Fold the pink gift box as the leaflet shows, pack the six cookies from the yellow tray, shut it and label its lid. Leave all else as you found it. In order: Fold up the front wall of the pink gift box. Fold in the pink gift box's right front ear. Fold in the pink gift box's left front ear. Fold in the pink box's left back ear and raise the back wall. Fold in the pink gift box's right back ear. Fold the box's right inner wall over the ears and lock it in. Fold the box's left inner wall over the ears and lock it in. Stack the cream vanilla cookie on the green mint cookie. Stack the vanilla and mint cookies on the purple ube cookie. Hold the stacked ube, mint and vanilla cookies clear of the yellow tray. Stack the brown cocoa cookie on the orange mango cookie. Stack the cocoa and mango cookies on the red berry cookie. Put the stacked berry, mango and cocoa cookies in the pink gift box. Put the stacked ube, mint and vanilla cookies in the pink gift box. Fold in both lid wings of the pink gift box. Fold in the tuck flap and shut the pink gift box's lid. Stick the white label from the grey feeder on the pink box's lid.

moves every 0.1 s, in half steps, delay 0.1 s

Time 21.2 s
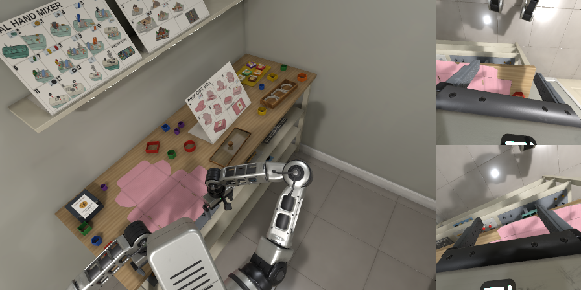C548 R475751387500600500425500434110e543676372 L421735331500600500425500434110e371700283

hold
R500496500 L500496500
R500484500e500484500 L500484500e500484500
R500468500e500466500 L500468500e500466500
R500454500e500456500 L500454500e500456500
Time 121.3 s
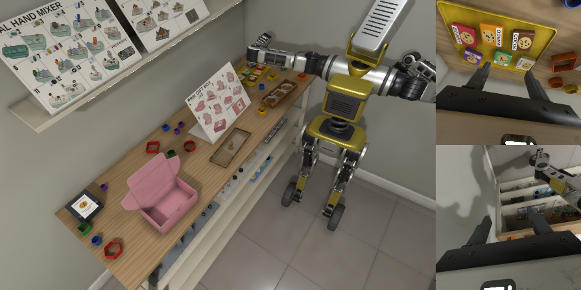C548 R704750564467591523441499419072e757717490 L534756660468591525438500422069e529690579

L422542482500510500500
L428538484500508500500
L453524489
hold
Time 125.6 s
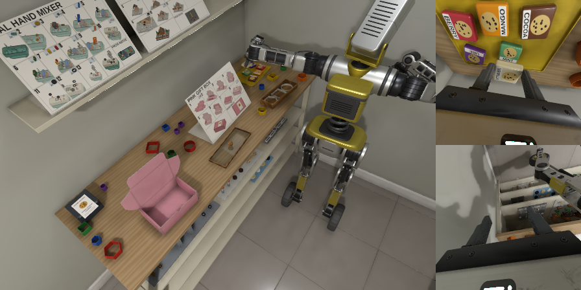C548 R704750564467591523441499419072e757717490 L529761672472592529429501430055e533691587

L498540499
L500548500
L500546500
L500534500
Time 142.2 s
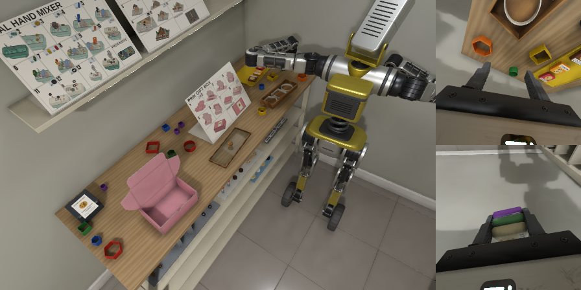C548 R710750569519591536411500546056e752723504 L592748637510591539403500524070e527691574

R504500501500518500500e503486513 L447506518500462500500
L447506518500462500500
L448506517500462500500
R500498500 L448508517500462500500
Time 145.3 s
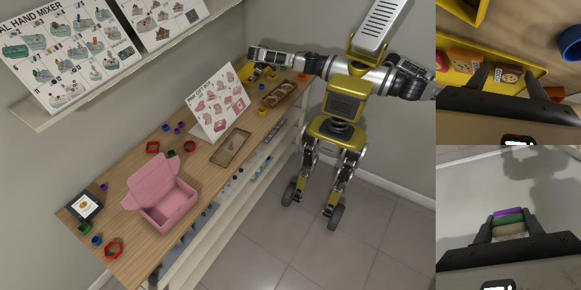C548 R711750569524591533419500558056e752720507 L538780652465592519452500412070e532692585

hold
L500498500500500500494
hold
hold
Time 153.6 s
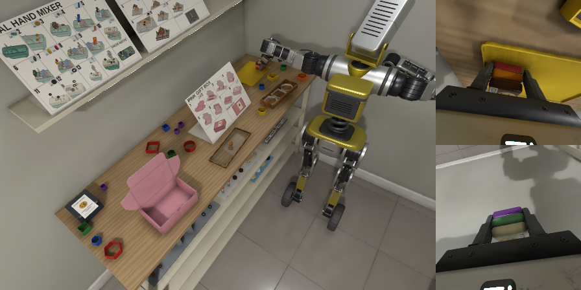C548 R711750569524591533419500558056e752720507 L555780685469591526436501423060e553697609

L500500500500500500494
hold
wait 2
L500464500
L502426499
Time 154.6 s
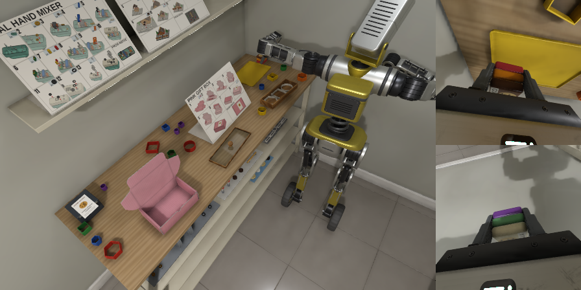C548 R711750569524591533419500558056e752720507 L558763683470591527434501425056e547693603

L576460436500530500500
L581466433498532499500
L585470434498532499500
L587476433500534500500
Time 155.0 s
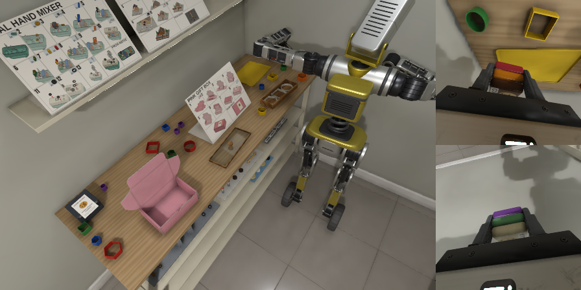C548 R711750569524591533419500558056e752720507 L573753670476591533419500441056e540692597

L589482434500536500500
L589488434498536499500
L591492434498538499500
L591494436498538499500
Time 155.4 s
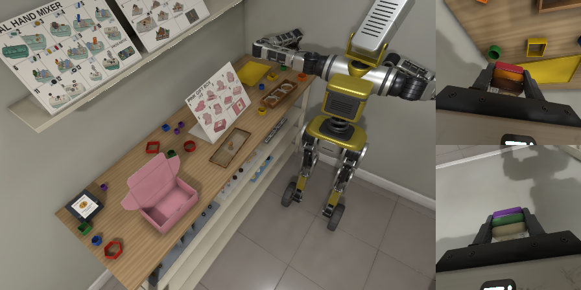C548 R711750569524591533419500558056e752720507 L592748656485591538407500464056e539692596

L591496436500538500500
L590500438500538500500
Re500502500 L592502438500538500500e537492537
L592502437498536499500
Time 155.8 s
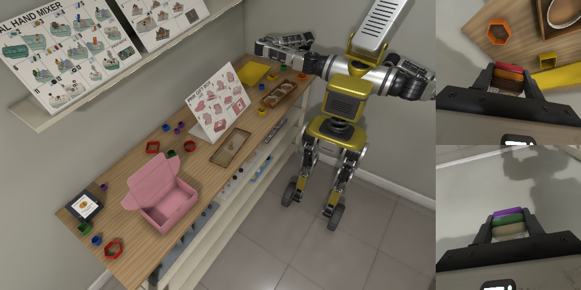C548 R711750569524591533419500558056e752720507 L611748642496591541400500491056e544692600

L592500437500536500500
L591504434500536500500
L591502434501534498500
L591502434498532499500e581492545
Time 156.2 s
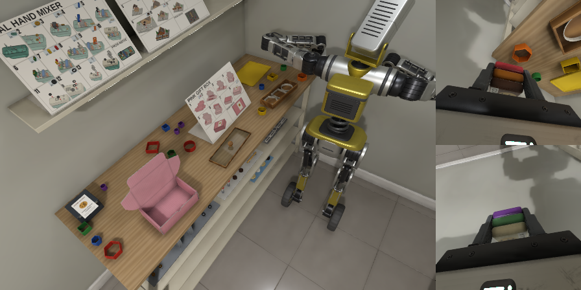C548 R711750569524591533419500558056e752721507 L631748629507591541402500518056e555690610

L589502434498530499500e592490542
L589502434500528500500e599494538
L588502431501528498500e602496530
L588504431500528500500
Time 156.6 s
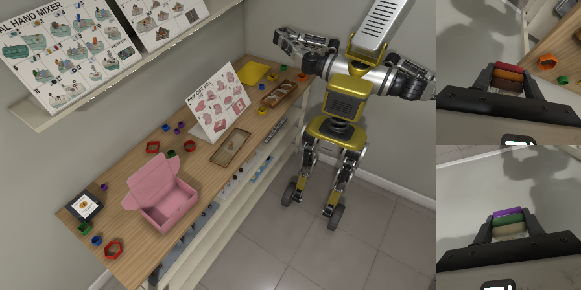C548 R711750569524591533419500558056e752720507 L650749615516591538408500540056e575689620

L588502431500526500500
L582504436498524499500
L551502460499516498500
L518500486501506498500
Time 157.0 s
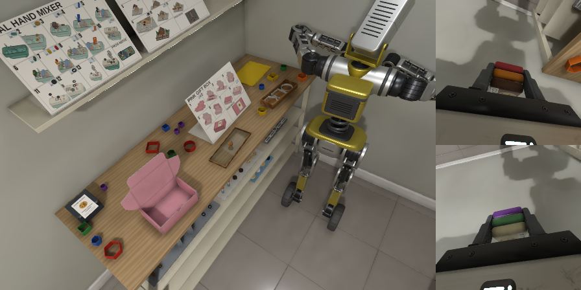C548 R711750569524591533419500558056e752721507 L669750600522591534417500556056e598690623

hold
hold
hold
hold
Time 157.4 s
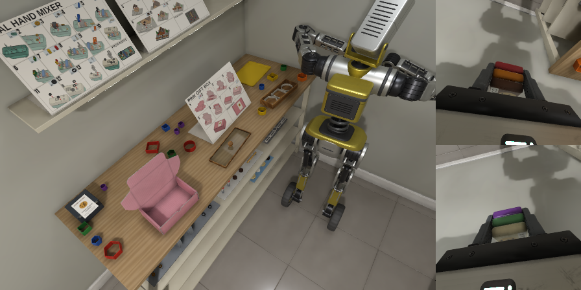C548 R711750569524591533419500558056e752721507 L671750599524591533419500559056e600690623

hold
B496500500
B490500500
B483500500
B478500500
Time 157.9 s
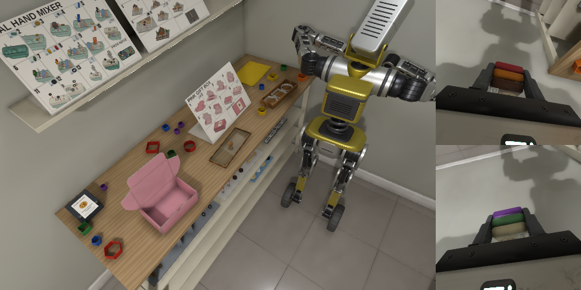C548 R710750567524591533419500558056e751721506 L670750597524591533419500559056e599690622

B473500500
B468500500
B463500500
B458500500
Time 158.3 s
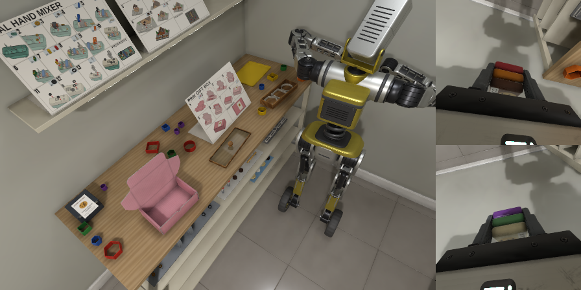C548 R703750557524591533419500558056e744721497 L663750587524591533419500559056e593690613

B454500500
B450500500
B446500500
B442500500
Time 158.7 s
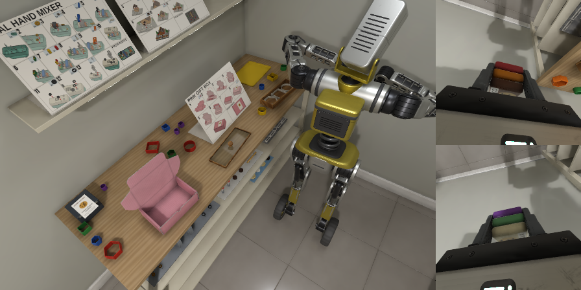C548 R691750541524591533419500558056e733721481 L651750570524591533419500559056e581690597

B438500500
B435500500
B433500500
B431500500
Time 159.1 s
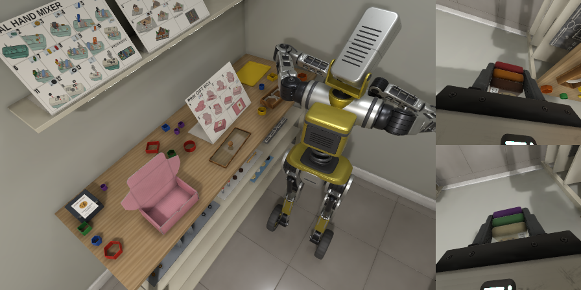C548 R675750519524591533419500558056e718721460 L635750548524591533419500559056e566690576

B428500500
B427500500
B426500500
B425500500
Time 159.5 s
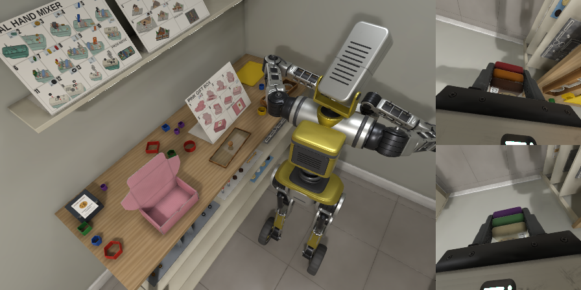C548 R657750494524591533419500558056e700721435 L617750523524591533419500559056e548690551

B424500500
B425500500
B425500500
B426500500
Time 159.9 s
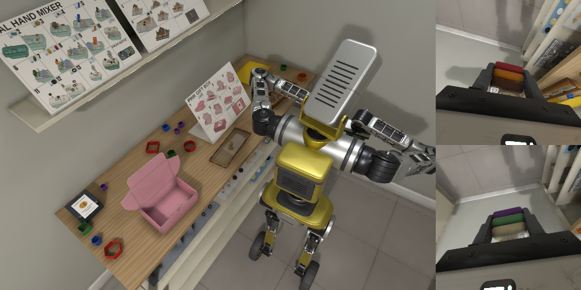C548 R638750467524591533419500558056e681721409 L598750497524591533419500559056e529690525

B427500500
B429500500
B431500500
B434500500
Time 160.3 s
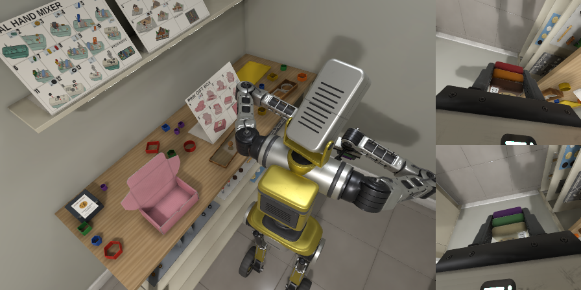C548 R620750442524591533419500558056e662721383 L580750472524591533419500559056e511690499

B437500500
B440500500
B443500500
B447500500
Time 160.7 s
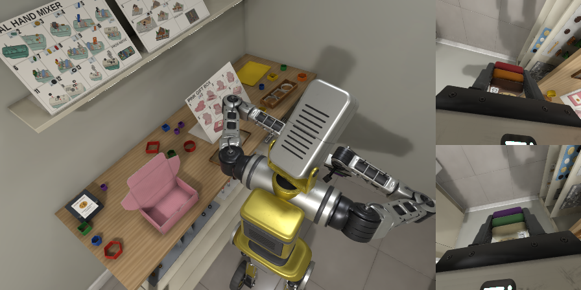C548 R604750420524591533419500558056e646721361 L564750450524591533419500559056e495690477

B451500500
B456500500
B460500500
B465500500
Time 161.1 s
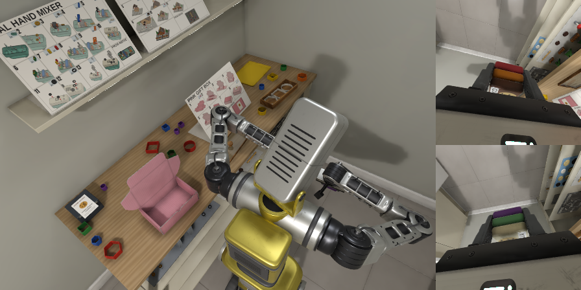C548 R592750404524591533419500558056e634721344 L552750433524591533419500559056e482690459

B470500500
B475500500
B481500500
B486500500
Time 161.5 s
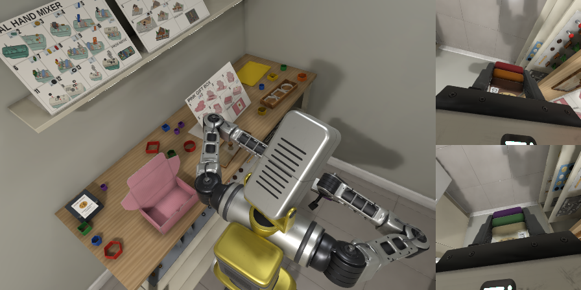C548 R585750394524591533419500558056e626721333 L545750423524591533419500559056e475690449

B492500500
hold
B500500504
B500500510
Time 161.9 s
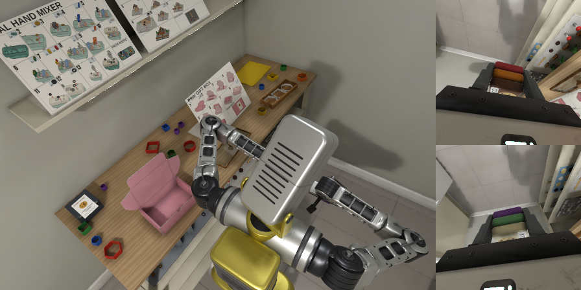C548 R583750391524591533419500558056e624721330 L543750421524591533419500559056e472690445

B500500518
B499500526
L498498499 B499500533
B500500539
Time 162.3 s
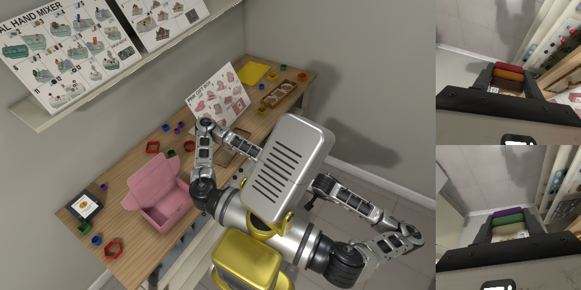C548 R579750396522591535415500553056e623721335 L537750423522591534416500553056e467690444

B500500546
R499500502 L499500502 B500500552
B500500558
B500500563
